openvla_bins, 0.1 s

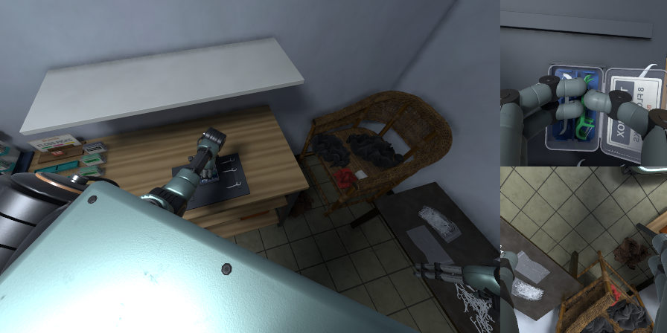R 555 324 534, 0 53 85, -91 -35 21, 126, tips 0 -75 146, 12 74 147, -12 74 147. L -218 33 888, -36 58 73, -30 -81 50, 0, tips 0 9 130, 12 -6 131, -12 -7 131. Base. Head 24 58. Camera 818, 0 -53 -85

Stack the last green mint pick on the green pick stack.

128 128 128 128 128 128 255 128 128 128 128 128 128 128 128 128 128 128 129 128 128 128 0 128 128 128 128 128 128 128 128 128 128 128 128 128 128
